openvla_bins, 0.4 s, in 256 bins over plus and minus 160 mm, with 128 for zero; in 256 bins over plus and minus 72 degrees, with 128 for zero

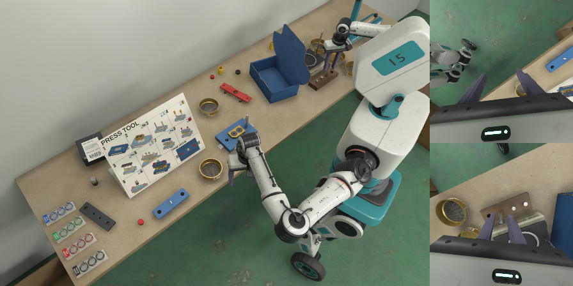R 615 -409 1859, 0 58 82, -99 13 -10, 34. L 111 146 1358, -1 57 82, -99 12 -10, 86. Base. Camera 2172, 0 -58 -82

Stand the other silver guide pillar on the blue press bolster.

128 129 129 128 128 128 1 128 128 128 128 128 128 171 128 128 128
